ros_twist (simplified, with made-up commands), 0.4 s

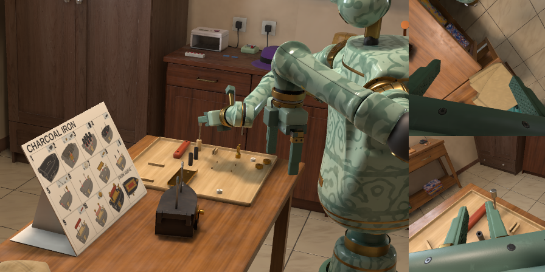R 469 -438 933, 53 -77 -35, -82 -57 -1, 28. L 314 363 1117, 0 -1 -100, -30 96 -1, 110. Base. Camera 499 1714 1635, -1 -94 -33, -100 -1 6

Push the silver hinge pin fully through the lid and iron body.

right_twist: {linear: {x: -0.018, y: -0.098, z: -0.049}, angular: {x: -0.16, y: -0.12, z: -0.20}}
right_gripper: {position: 0.028}
left_twist: {linear: {x: 0.000, y: 0.000, z: 0.000}, angular: {x: 0.00, y: 0.00, z: 0.00}}
left_gripper: {position: 0.110}
cmd_vel: {linear: {x: 0.000, y: 0.000}, angular: {z: 0.000}}
